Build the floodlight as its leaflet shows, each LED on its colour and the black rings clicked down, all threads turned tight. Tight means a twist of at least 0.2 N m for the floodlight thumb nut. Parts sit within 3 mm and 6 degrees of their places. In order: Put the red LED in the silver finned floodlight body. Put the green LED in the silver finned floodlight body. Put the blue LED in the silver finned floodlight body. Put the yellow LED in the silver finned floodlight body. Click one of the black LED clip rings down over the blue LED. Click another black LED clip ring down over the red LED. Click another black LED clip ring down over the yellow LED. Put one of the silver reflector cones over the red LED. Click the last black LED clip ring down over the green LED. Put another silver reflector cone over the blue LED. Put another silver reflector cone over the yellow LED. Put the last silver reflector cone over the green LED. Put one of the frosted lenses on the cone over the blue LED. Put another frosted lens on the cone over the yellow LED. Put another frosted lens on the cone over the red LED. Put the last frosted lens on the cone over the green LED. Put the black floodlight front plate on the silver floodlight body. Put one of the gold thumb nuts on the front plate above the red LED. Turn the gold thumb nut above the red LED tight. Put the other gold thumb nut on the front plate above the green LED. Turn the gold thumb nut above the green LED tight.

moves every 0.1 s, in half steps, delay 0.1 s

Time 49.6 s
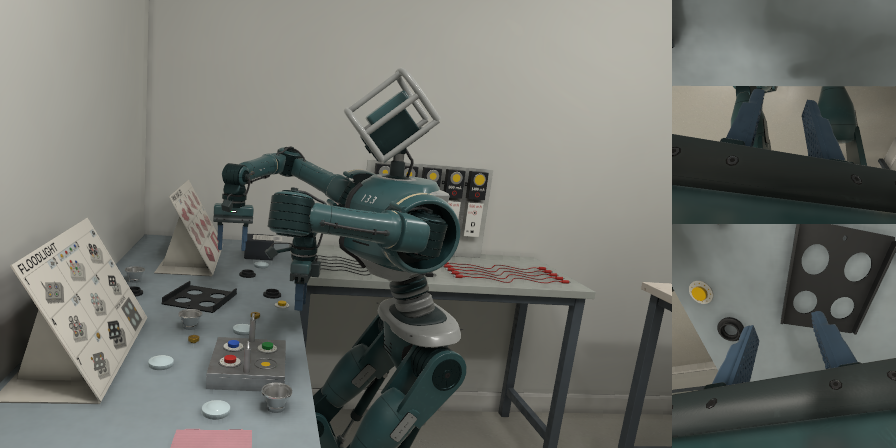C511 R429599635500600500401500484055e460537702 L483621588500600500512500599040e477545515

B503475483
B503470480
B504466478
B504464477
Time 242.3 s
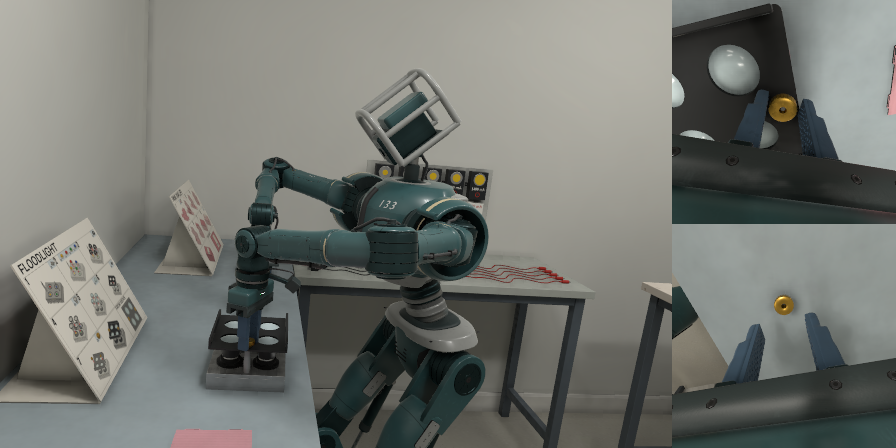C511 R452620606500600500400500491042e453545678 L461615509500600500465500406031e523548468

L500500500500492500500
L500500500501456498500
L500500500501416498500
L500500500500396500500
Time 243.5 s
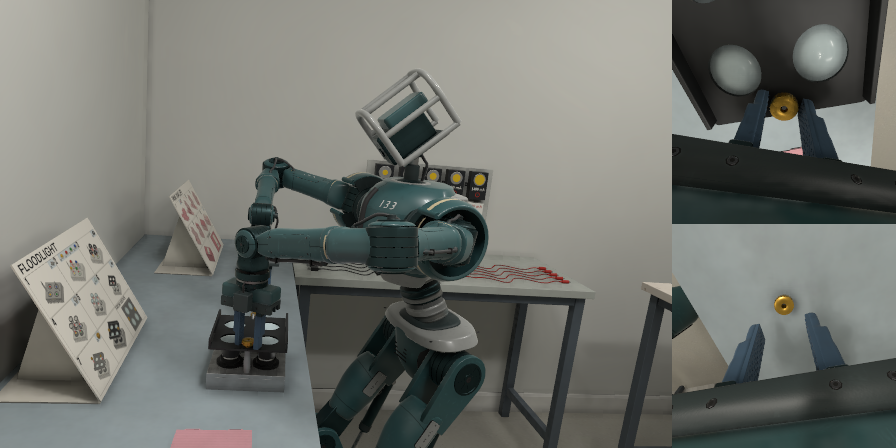C511 R452620606500600500400500491042e453545678 L461615509500600500597500475031e522546468

L500500500499390497500e498488503
L500500500498392499500
L500500500500392500500
L500500500500390500500
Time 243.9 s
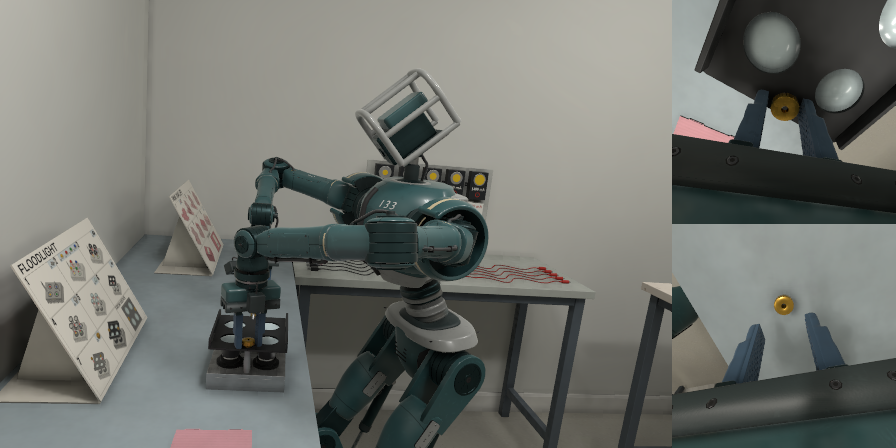C511 R452620606500600500400500491042e453545678 L461615509500600500586500550031e522545469

L500500500500390500500
L500500500499390497500
L500500500499390497500e498490503
L500500500500390500500
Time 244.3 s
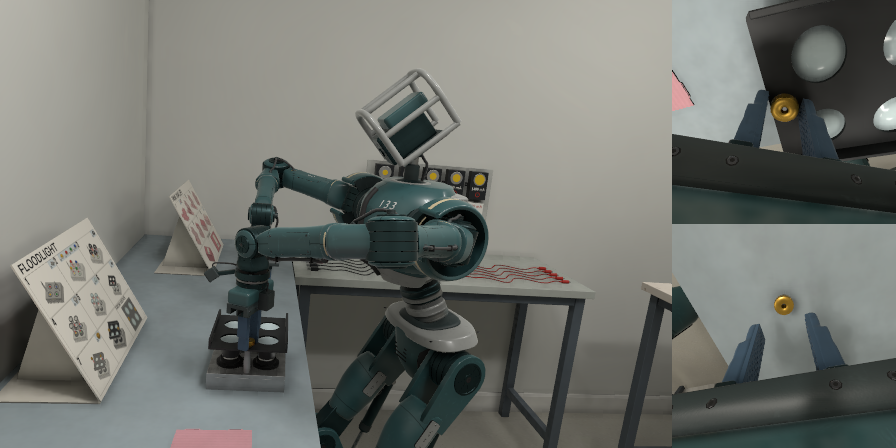C511 R452620606500600500400500491042e453545678 L461615509500600500525500597031e522544469

L500500500500392500500
L500500500501392498500
L500500500499390497500e497488505
L500500500498390499500
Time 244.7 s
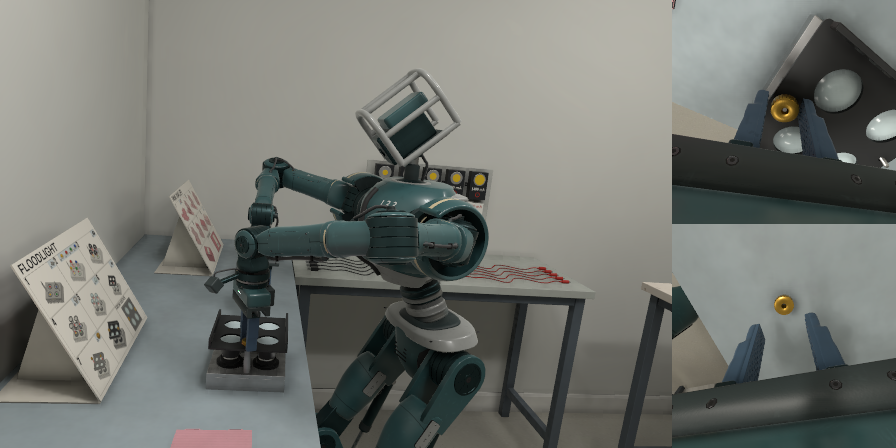C511 R452620606500600500400500491042e453545678 L461615509500600500450500586031e522543469

L500500500498390499500
L500500500500392500500
L500500500500390500500
L500500500501390498500e499486504
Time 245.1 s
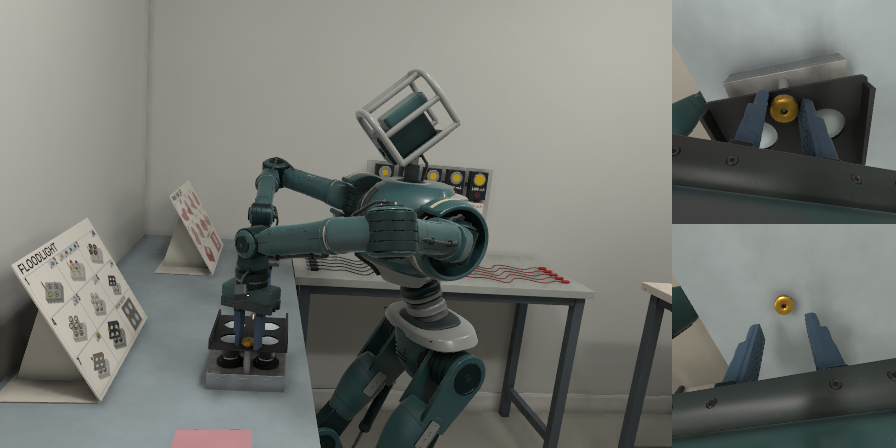C511 R452620606500600500400500491042e453545678 L461615509500600500403500525031e522541470

L500500500501398498500
L500498500500436500500
L500500500500474500500
hold
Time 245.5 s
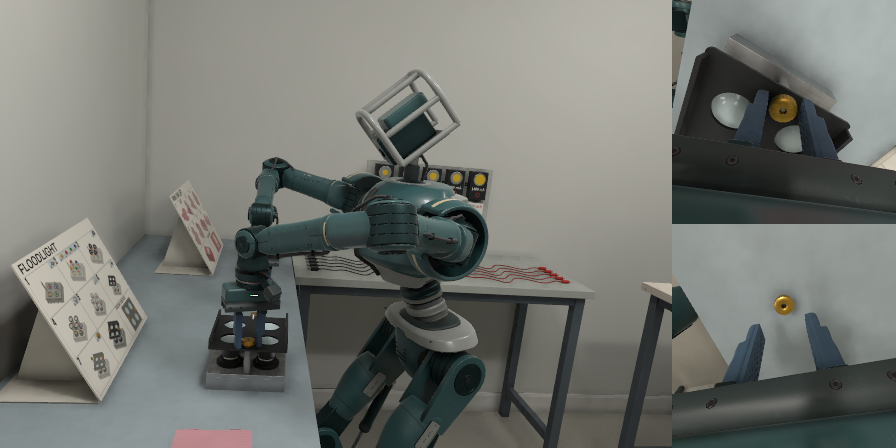C511 R452620606500600500400500491042e453545678 L461615509500600500408500460031e522538471

L500500500500500500483
hold
hold
hold
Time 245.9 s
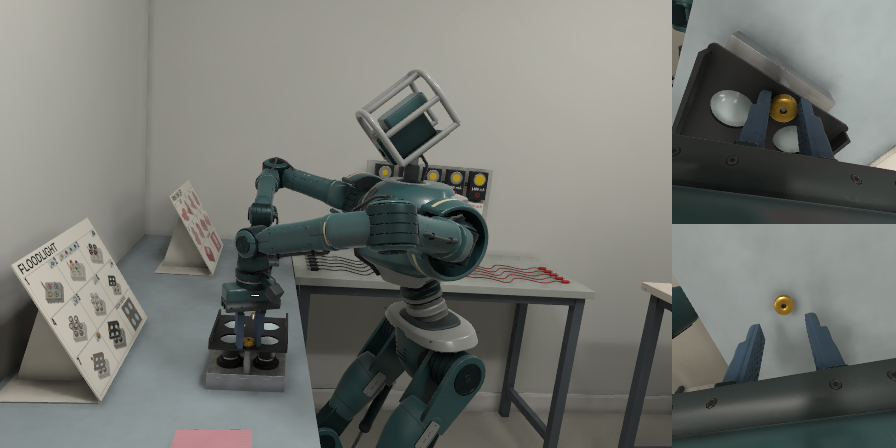C511 R452620606500600500400500491042e453545678 L461615509500600500409500458024e522538471

L498500499500508500500
L498500499500542500500
L500500500500580500500
L500500500500600500500
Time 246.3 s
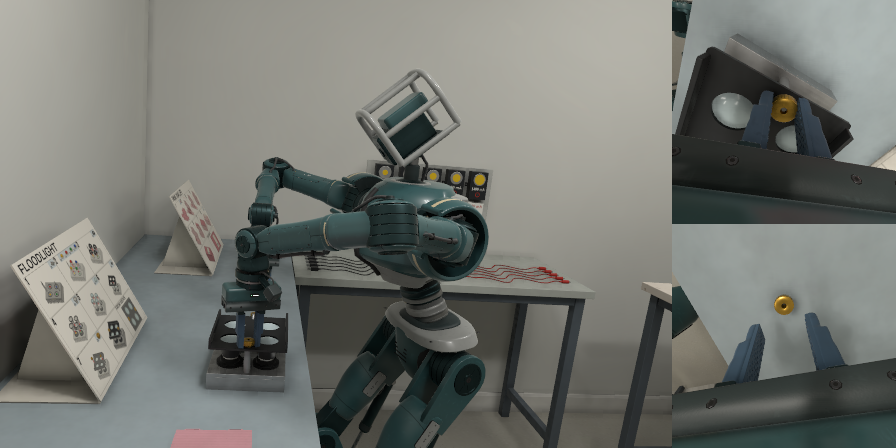C511 R452620606500600500400500491042e453545678 L461615509500600500405500469023e522539471

L500500500499604502500
L500500500501604503500e501504498
L500500500501606503500
L500500500501606503500
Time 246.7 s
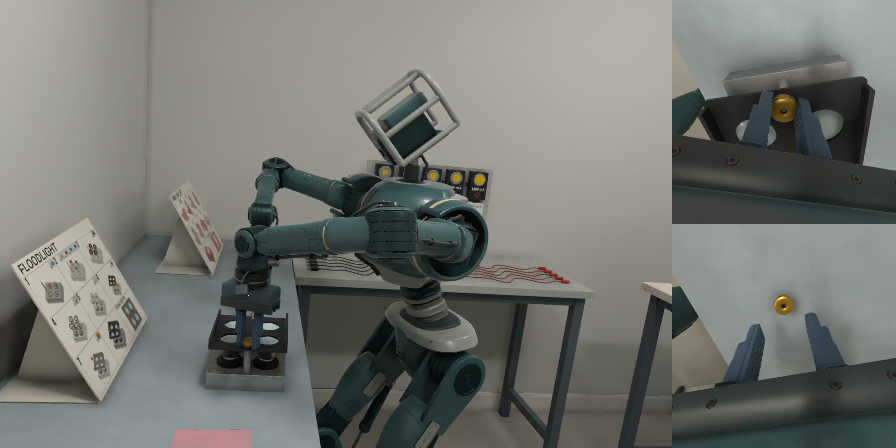C511 R452620606500600500400500491042e453545678 L461615509500600500409500540023e522541470

L500500500501606503500
L500500500501606503500
L501500498502606501500e501504498
L501500498502604501500
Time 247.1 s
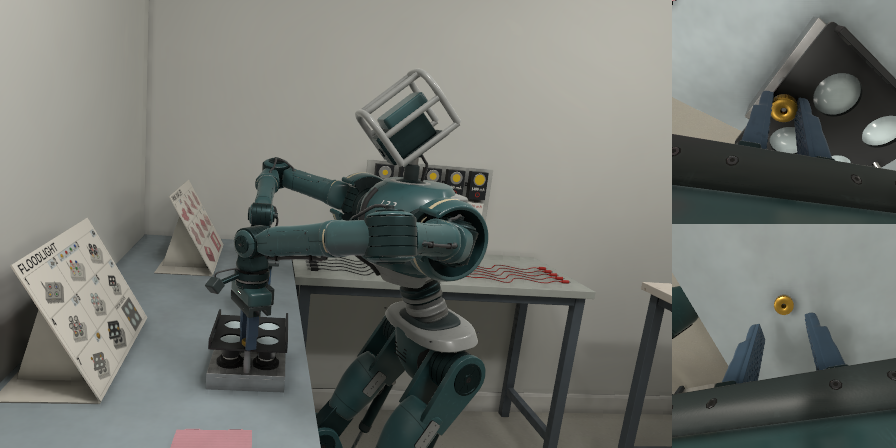C511 R452620606500600500400500491042e453545678 L461615509500600500462500592023e522543470

L501500498502604501500
L501500498502604501500
L501500498502604501500
L501500498502606501500e505502496
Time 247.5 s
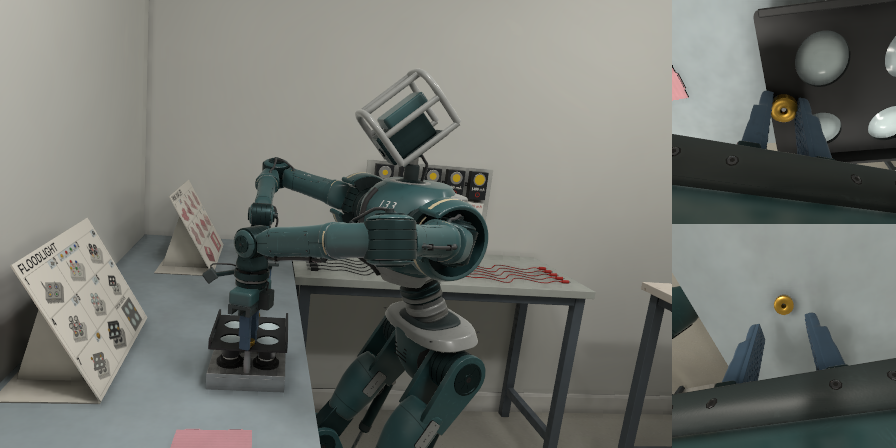C511 R452620606500600500400500491042e453545678 L461615509500600500535500594023e522544469

L501500498502606501500
L501500498502604501500
L499500497501602503500
L499500497501590503500
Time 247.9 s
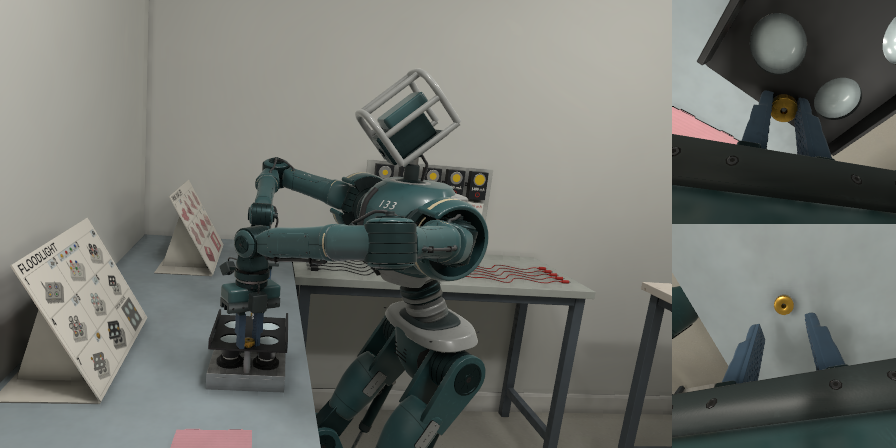C511 R452620606500600500400500491042e453545678 L461615509500600500590500544023e522545469

L499500497501574503500e500500500
L499500497500544500500
hold
hold
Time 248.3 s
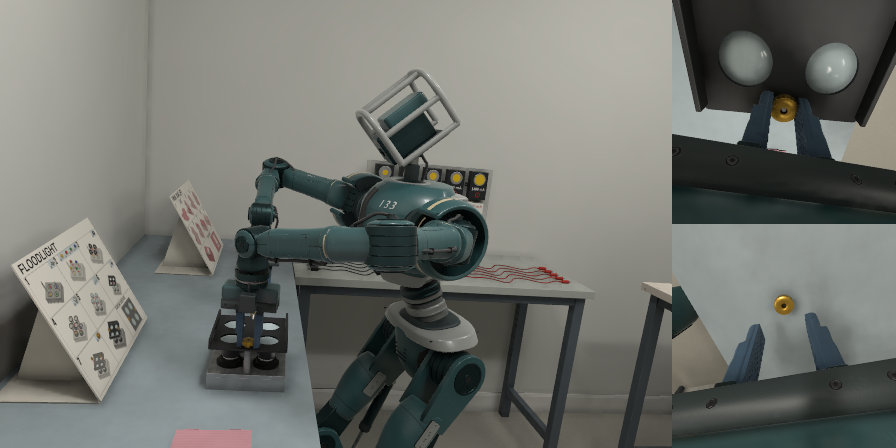C511 R452620606500600500400500491042e453545678 L461615509500600500600500494023e522546469

hold
L499500497499514502500
L499500497499530502500
L499500497500536500500
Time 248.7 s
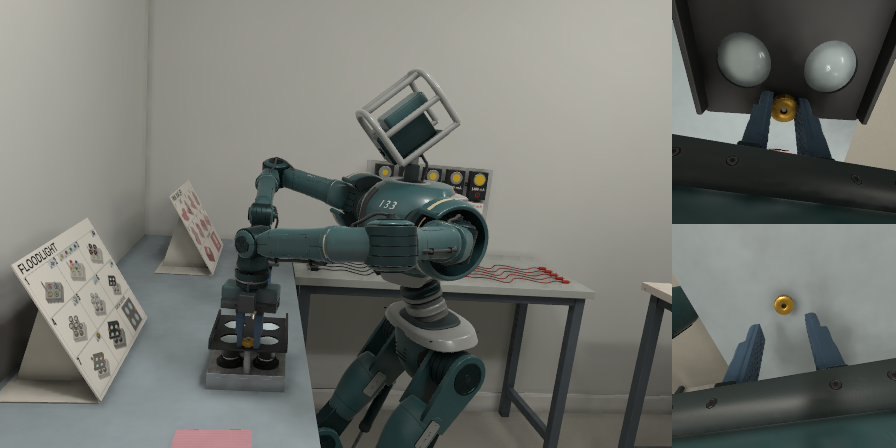C511 R452620606500600500400500491042e453545678 L461615509500600500599500489023e522546469

L499500497500534500500
L499500497500524500500
hold
hold
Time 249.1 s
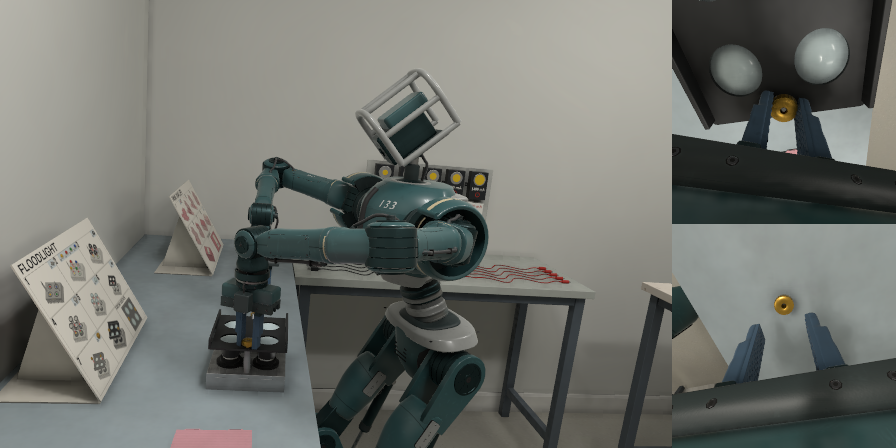C511 R452620606500600500400500491042e453545678 L461615509500600500595500468023e522547469

L499500497499502502513
hold
hold
hold
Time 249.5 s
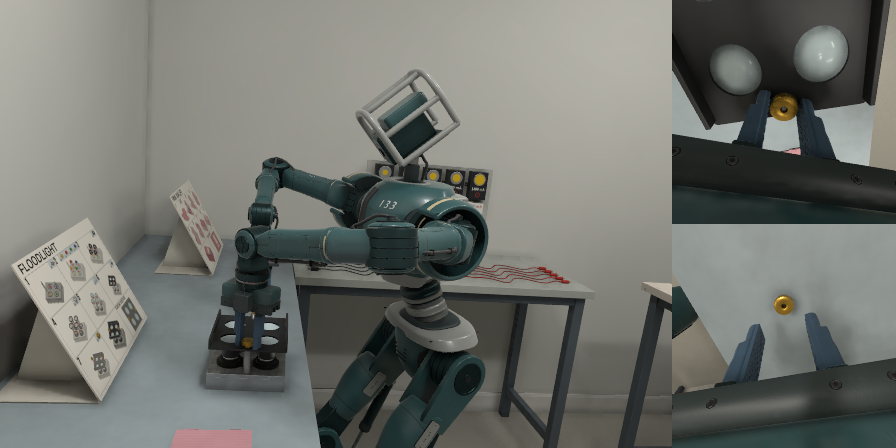C511 R452620606500600500400500491042e453545678 L461615509500600500594500467033e522547468

hold
hold
R500518500
R499540502
R501566503
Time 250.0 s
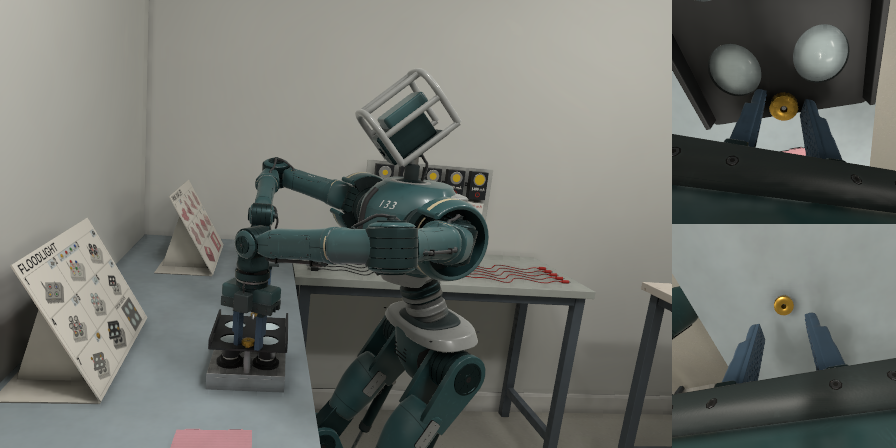C511 R452621606500600500400500491042e453545678 L461615509500600500594500466036e522547468

R502580501
R502568501e489526480
R500544500
R498520499
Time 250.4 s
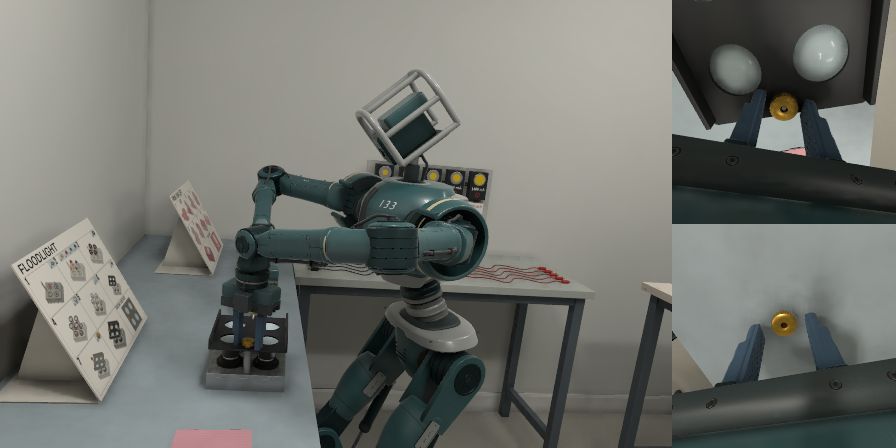C511 R452636607500600500400500491042e451551675 L461615509500600500594500467036e522547468

R500506500
hold
hold
R500498500500500500475
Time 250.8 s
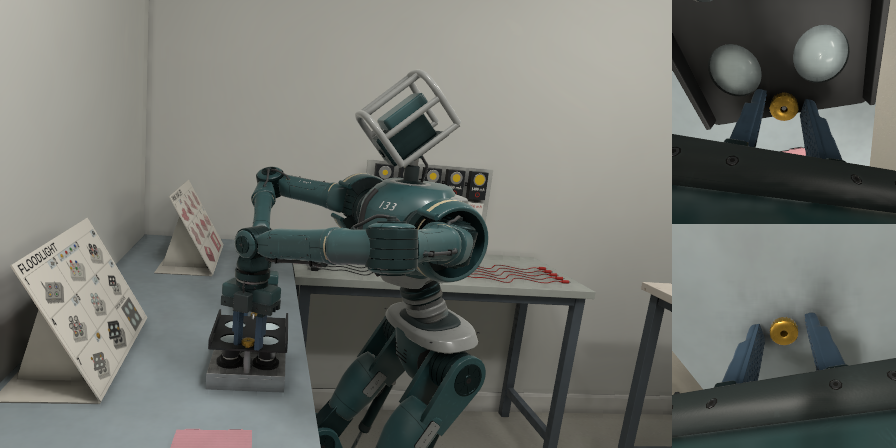C511 R452638607500600500400500491042e450552675 L461615509500600500594500466036e523547468

hold
R500500500
hold
hold
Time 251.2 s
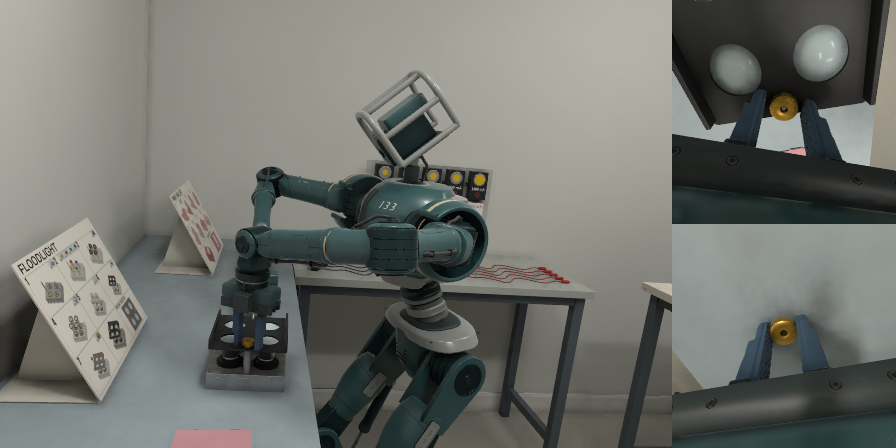C511 R452638607500600500400500491025e450552675 L461615509500600500594500467036e523547468

hold
hold
R500500500500500500490
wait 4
R500488500 L500484500e503486499
R501474496500498500500 L497464498
R503464468500482500500 L481440482503502499500
R506460439500462500500 L463428462507506497500
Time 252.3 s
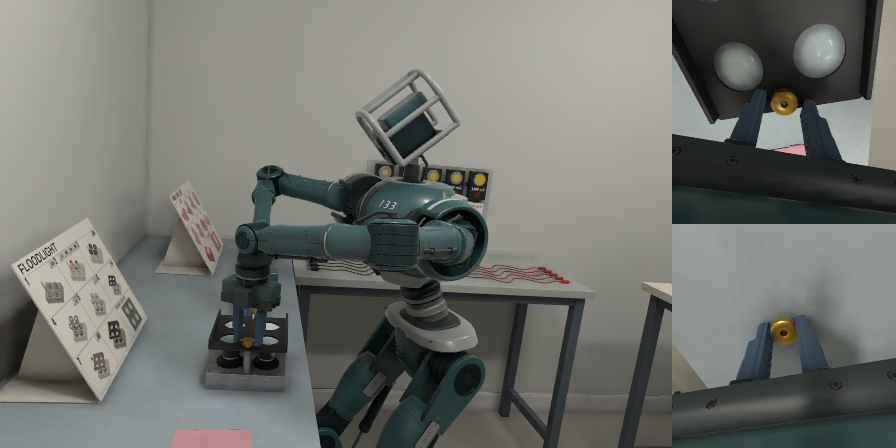C511 R452635606500600500400500491024e450550675 L460612509500600500594500467036e523545468

R506454417500450500500 L442438443504504498500
R509450409500444500500 L434460438500500500500
R510448405498442499500 L443482449496496502500
R510448405498442499500e485472412 L461494466496496502500
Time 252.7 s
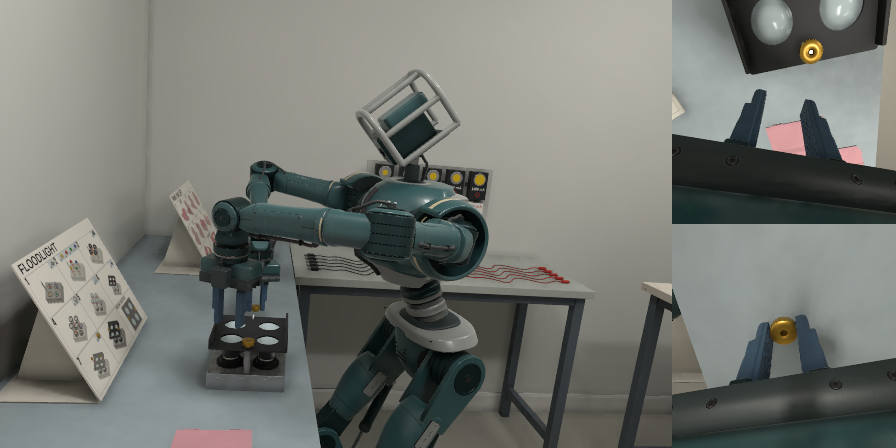C511 R453626591500600500409500459024e445546661 L450600498501600502594500465036e520542471

R510448405498442499500e491472411 L480502484
R508448406499440502500 L493502493
R508446406499442502500
R509446409500442500500
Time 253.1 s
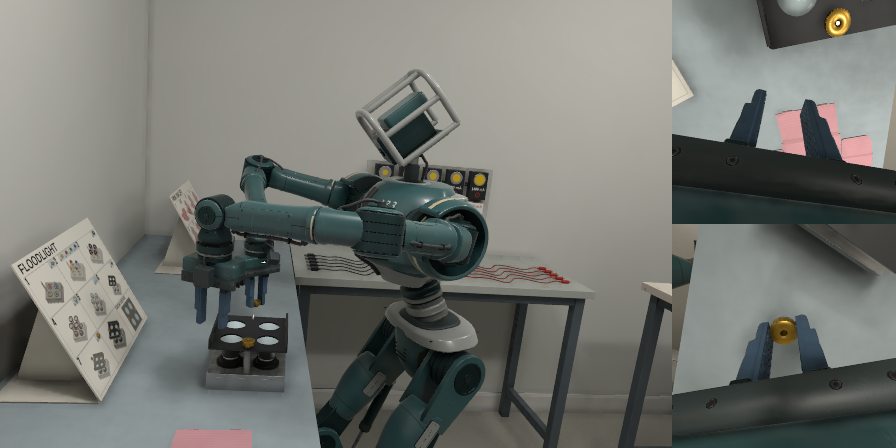C511 R455615571500600500434500425024e443541642 L445599494500600501594500466036e517542473

R507448415500446500500
R504454423500452500500
R502466443499464502500
R500480464497476501500
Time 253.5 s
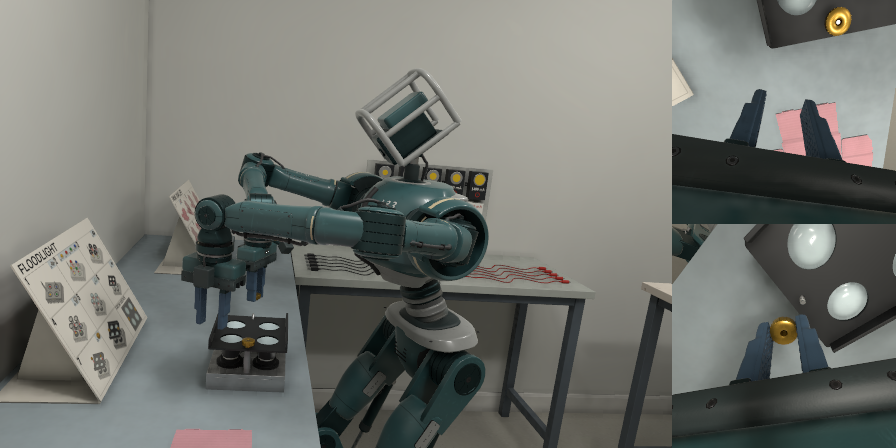C511 R457605553500600501467501406024e445538626 L445599494500600500594500466036e517542473

R499490484
hold
R500500500500500500500
hold
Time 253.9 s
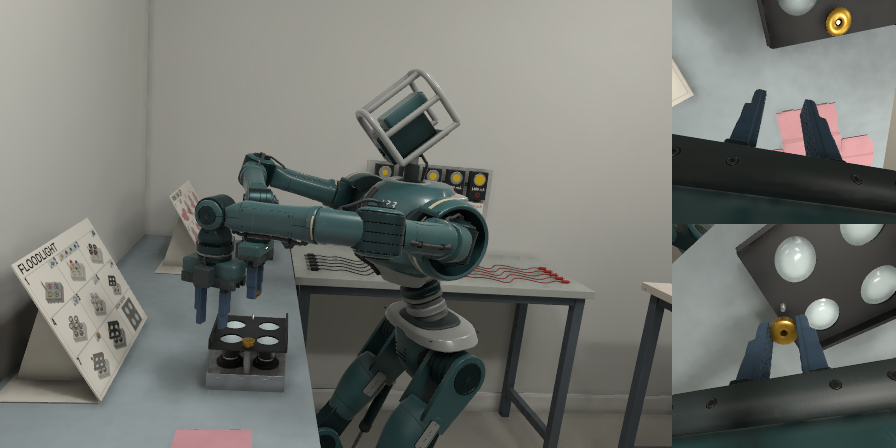C511 R457602548500600500477500403024e445538622 L445599494500600500594500466036e517542473

R500504500
R501518503
R501534503
R501542503
R502540501
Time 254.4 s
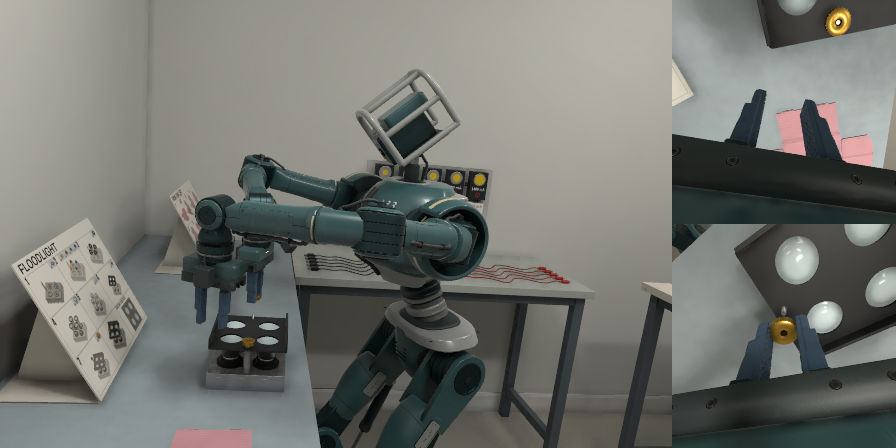C511 R457605549500600500477500403024e445539622 L445599494500600500594500466036e517542473

R500526500
R500510500
hold
hold
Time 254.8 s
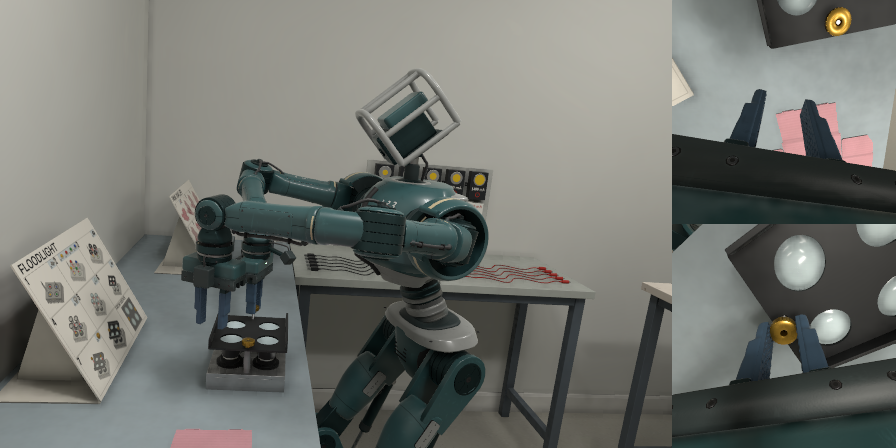C511 R457611549500600500478500403024e445542621 L445599494500600500594500466036e517542473

R500506500
R500512500
R500516500e502500494
R500516500
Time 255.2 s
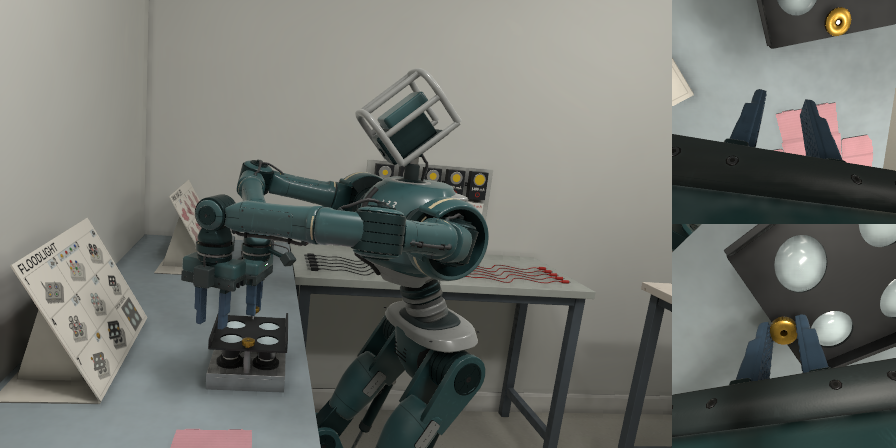C511 R457612549500600500478500403024e445543621 L445599494500600500594500466036e517542473

R500510500
hold
hold
hold
R499504502500544500500
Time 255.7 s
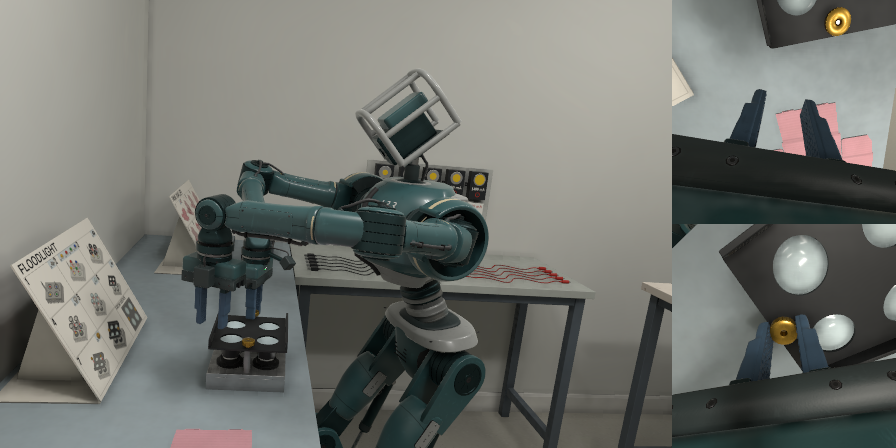C511 R457614549500600500477500403024e445543621 L445599494500600500594500466036e517542473

R499504502501588498500
R499504502503610499500
R499504502503612499500
R499504502503612499500
